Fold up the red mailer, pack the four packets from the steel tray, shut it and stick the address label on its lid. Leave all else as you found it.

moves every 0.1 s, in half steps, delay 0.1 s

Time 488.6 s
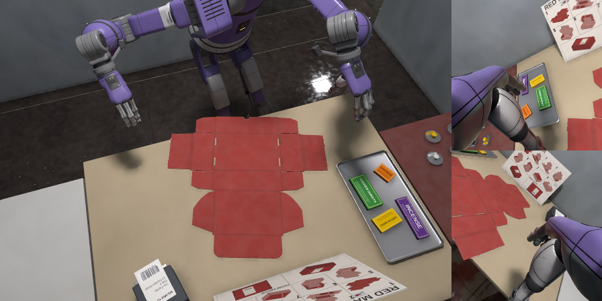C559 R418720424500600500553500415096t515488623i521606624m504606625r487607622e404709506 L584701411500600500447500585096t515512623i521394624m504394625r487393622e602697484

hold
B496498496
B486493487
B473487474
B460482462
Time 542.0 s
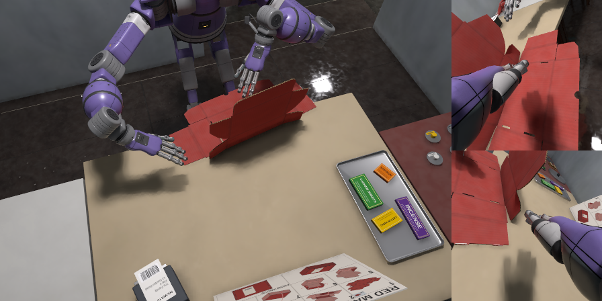C559 R437747397499600500599501487029t555604574i526643597m505653602r482645597e395714463 L521743478504600509542491590030t555396574i526357597m504346602r483355598e587731524

R516504604501524502500 L522520495502494499500
R524508612501526502500 L526524495502492499500
R537512616501526502500e431488566 L531526494502492499500
R557516606504526501500 L531528494502492499500
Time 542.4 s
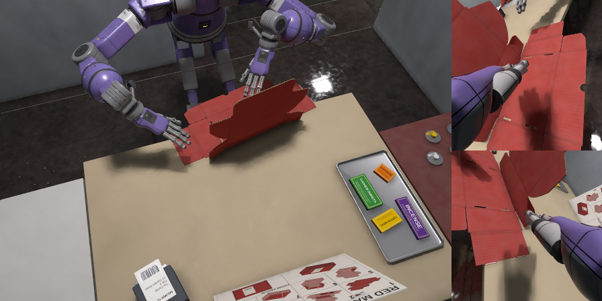C559 R440748418497600500595503469029t555604574i526643597m505653602r482645597e376718477 L526747477504599510538489592030t555396574i526357597m504346602r483355598e589732529

R579524583504524501500 L531528492502492501500
R595532563504524501500 L531528492502492499500
R604534553502522501500 L531528492501492498500
R603532550502522501500 L529526493501492498500
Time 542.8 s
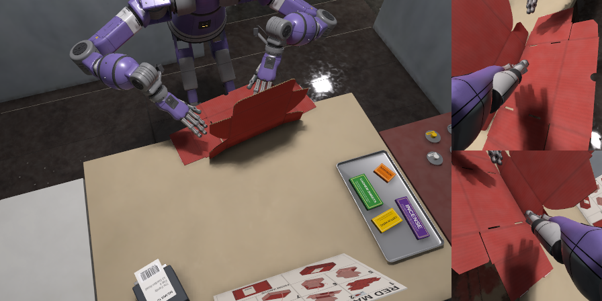C559 R457753435495600503588506453029t555604574i526643597m505653602r482645597e373718480 L533753475504599512532487594030t555396574i526357597m504346602r483355598e591732535

R604532551502522501500 L529526493502492501500
R596536544502520501500 L529530493502492501500
R577544531500514500500e562536471 L525540490501494498500
R548550513500508500500 L517548490501496498500
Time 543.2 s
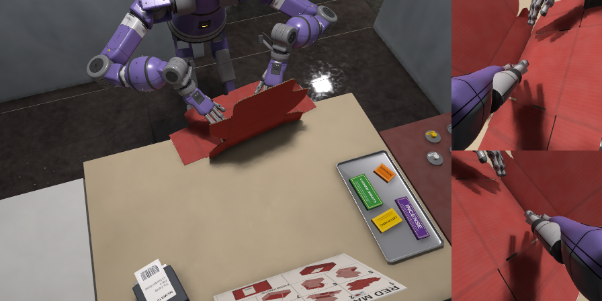C559 R477760445495600504580507441029t555604574i526643597m505653602r482645597e387727472 L539759474503599514527486595030t555396574i526357597m504346602r483355598e593733541

R523554498500504500500 L509552488
R511548490500502500500 L508548486500500500500
R506526487500504500500 L508526477500504500500
R506508485500508500500 L510508472498508499500
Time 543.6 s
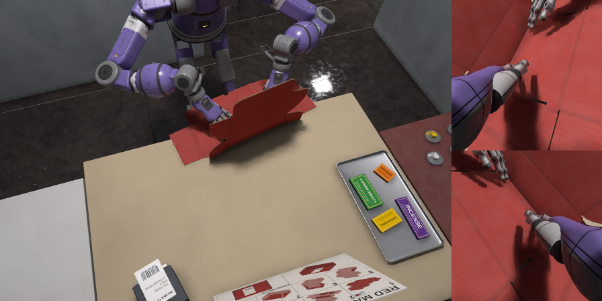C559 R482770444494600505578507438029t555604574i526643597m505653602r482645597e393733471 L541769471504599514526485595030t555396574i526357597m504346602r483355598e592735544

R506500485500508500500 L513500468498508499500
R506500485500508500500 L513498468500508500500
R508498486500508500500 L513498468500508500500r499500499
R508498486500508500500 L512500470500508500500
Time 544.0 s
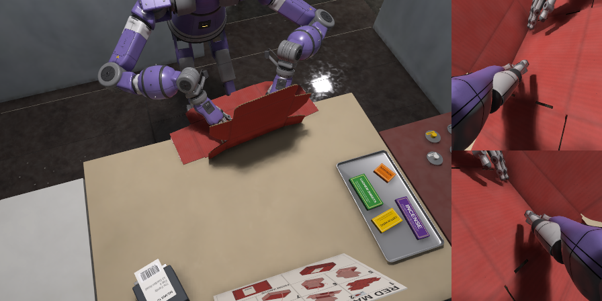C559 R484771441495600505574508434029t555604574i526643597m505653602r482645597e395734470 L544769465505599514532485594030t555396574i526357597m504346602r483356598e591736540

R506500487498508499500 L512500470499508502500
R506500487498508499500 L512500470500508500500
R506500485500508500500 L513498468498508499500r500501501
R506498485500508500500 L513500468500508500500r500499500
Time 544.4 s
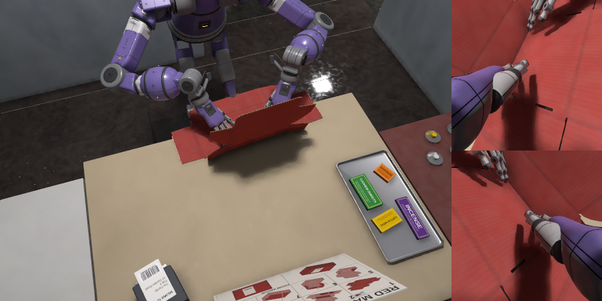C559 R485770439495600505570507429029t555604574i526643597m505653602r482645597e397735469 L546769458505599514537485592030t555396574i526357597m504346602r482356597e590737536

R506498485500508500500 L515500469500506500500
R506490493500506500500 L510490480500506500500
R500468508 L502468501r500499499
R494450523 L495448519
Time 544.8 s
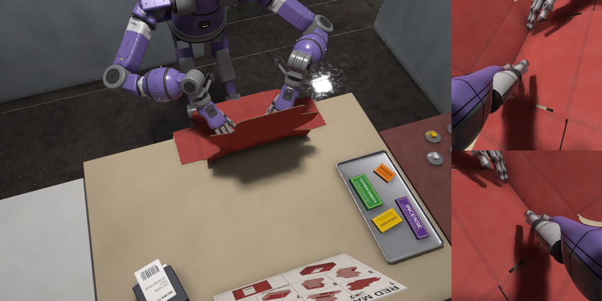C559 R486769436495600506567507426029t555604574i526643597m505653602r482645597e400735468 L548767453506599513542485590030t555396574i526357597m504346602r482355597e588736532

R490440528 L490440528r500501500
R491450525 L491450525r500501500
R496472514 L496472514r500501500
hold
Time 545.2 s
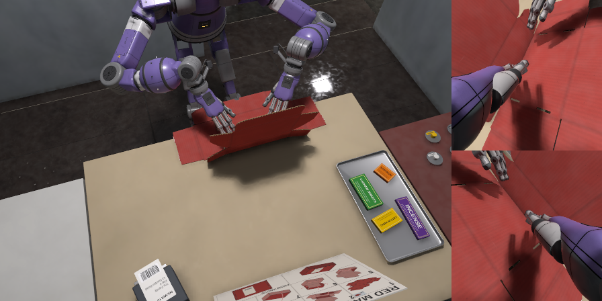C559 R484758442496600505567507426029t555604574i526643597m505653602r482645597e399731466 L547756458506599513542486590030t555396574i526357597m504346602r482355597e590733532

hold
hold
Lt502501501i500501501
Lt516514508i499507508m500505504r500501502
R500500500 Lt523541526i497520518m500518514r501508508
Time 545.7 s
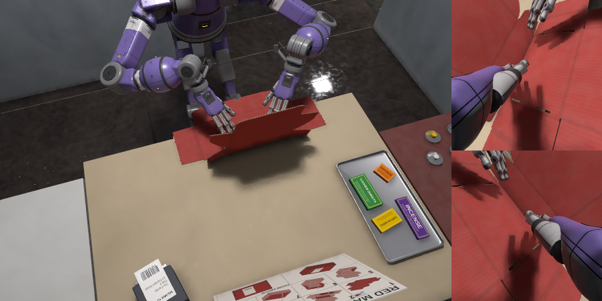C559 R485758442495600505567507426029t555604574i526643597m505653602r482645597e399730466 L547756458506599513542485590030t556396574i526357597m504346602r482356597e590732532

Lt506570541i496528522m500531518r503520517
Lt466588543i496527518m500530516r504527519
Lt445576525m500526509r503521513
Lt451547507i499510504m500518504r502516507
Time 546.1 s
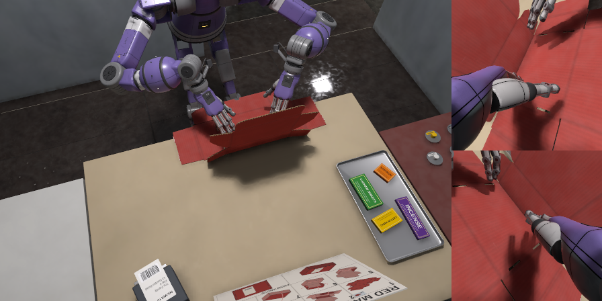C559 R485758442495600506567507426029t555604574i526643597m505653602r482645597e399730466 L547756458506599513542485590068t567463617i522384620m504376621r485374613e590732532

Lt474523498m500510502r501511504
hold
Lt495504499
Rt502499501
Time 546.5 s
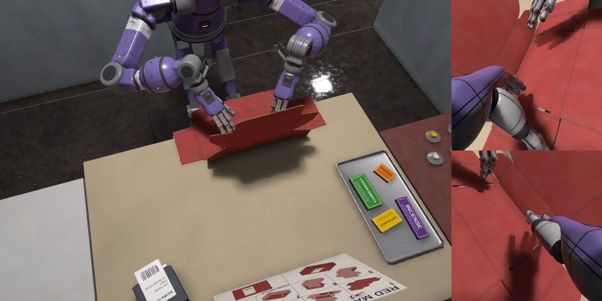C559 R485758442495600506567507426029t555604574i526643597m505653602r482645597e399730466 L547756458506599513542485590096t518511624i521394624m504393625r487392621e590732532

Rt516486508i499493508m500496504r501499502
Rt522459526i497481517m499484513r502491509
Rt506430541i496472521m499470518r503483515
Rt466412542i496473518m499468516r504474517
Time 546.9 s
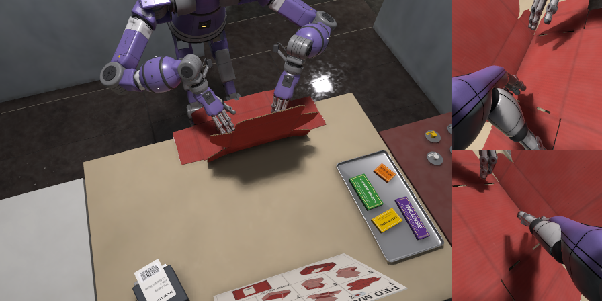C559 R485758442495600506567507426037t570589584i525636606m504647608r483643600e399730466 L547756458506599513542485590096t515512623i521394624m504393625r487393622e590732532

Rt445424525m500471510r503473515
Rt454457508i499490505m500482504r502480509
Rt477477497r501489504
Rt492490497
